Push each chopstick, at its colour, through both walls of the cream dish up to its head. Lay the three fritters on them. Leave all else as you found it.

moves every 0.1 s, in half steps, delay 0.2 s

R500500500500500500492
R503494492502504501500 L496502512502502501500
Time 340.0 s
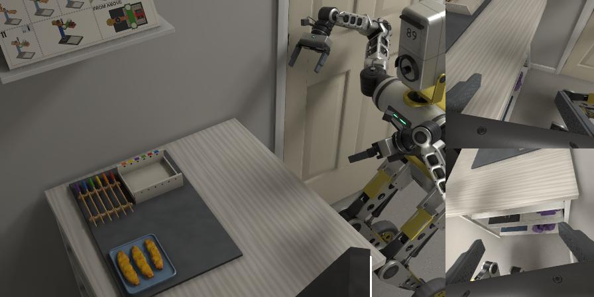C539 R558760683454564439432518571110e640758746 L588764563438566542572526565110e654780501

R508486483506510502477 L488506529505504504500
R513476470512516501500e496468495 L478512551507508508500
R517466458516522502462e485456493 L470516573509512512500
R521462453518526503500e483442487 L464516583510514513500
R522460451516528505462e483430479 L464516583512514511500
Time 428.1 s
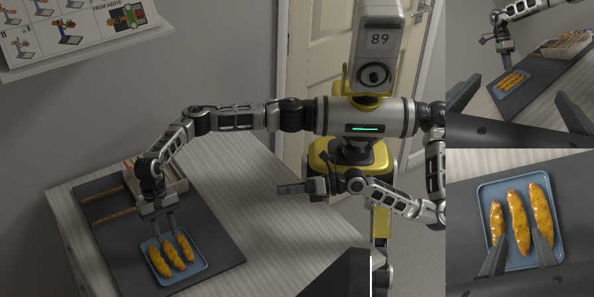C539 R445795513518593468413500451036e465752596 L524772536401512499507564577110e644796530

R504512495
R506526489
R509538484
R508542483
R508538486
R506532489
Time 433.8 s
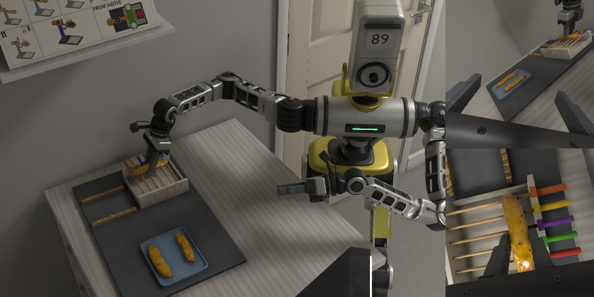C539 R422798595467593482452500588033e489759656 L524772536401512499507564577110e644796530

R500472500
R501460488500494500500
R505458471500486500500
R506468452500476500500e477498477
R508482436500468500500
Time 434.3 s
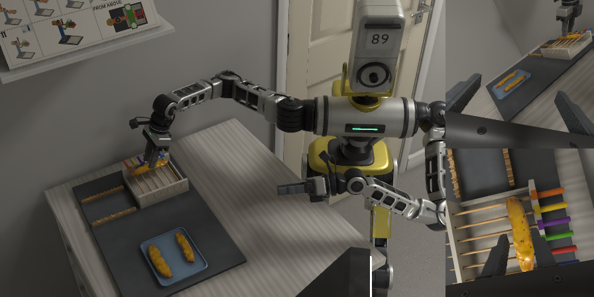C539 R422791593467593481449500586033e487756655 L524772536401512499507564577110e644796530

R507492428500464500500
R510498427500462500503
R510500427500464500500
R510500427500464500500e468500456
R511502426500462500500e471506455
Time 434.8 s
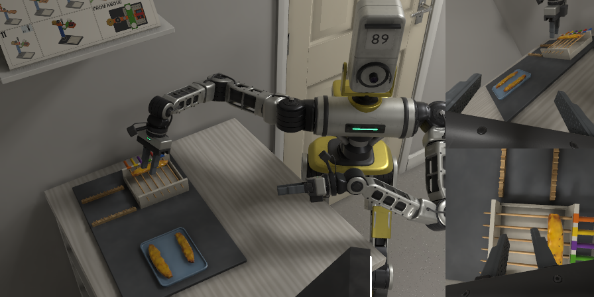C539 R425788575475593472425500566036e479755645 L524772536401512499507564577110e644796530

R512502428500462500504
R512500428500464500500
R512502428500464500500
R510506427500464500500
R511508430500464500500
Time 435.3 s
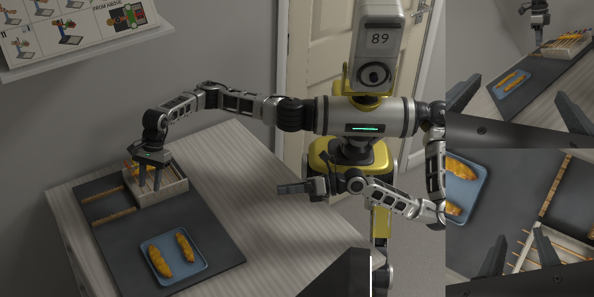C539 R428788555486593466407500536040e471754632 L524772536401512499507564577110e644796530

R511510430500462500500
R511510430497462500500
R512510428497464500500
R513510430500464500500
R512512431500464500500
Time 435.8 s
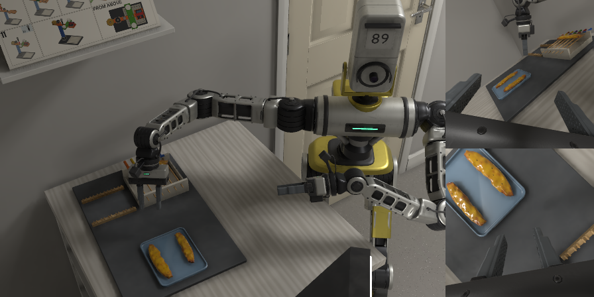C539 R431791535500593462400500500040e466753615 L524772536401512499507564577110e644796530

R509512432500464500500
R511510430500464500500
R512510431500462500500
R509510442499468502500
R506506456499478502500
